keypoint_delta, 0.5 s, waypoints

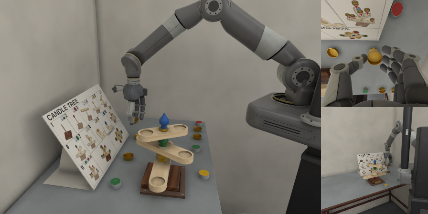R -117 430 1013, 0 100 4, 18 -4 98, 40, tips 0 -32 176, 30 28 178, 0 31 178, -30 28 178. Base. Camera 544, 1 34 94, 100 -3 0

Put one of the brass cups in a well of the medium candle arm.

R526453392501500514506501483t500501500i500500500m500497500r500500500 B500500500
